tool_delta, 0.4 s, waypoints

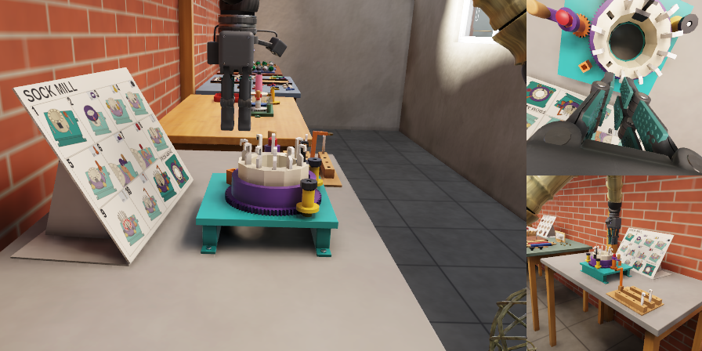R -44 144 787, 0 100 0, 2 0 -100, 12. Base. Camera 346, 1 30 95, 100 -3 0

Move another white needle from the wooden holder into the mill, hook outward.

R557364480500500444504 B500500500
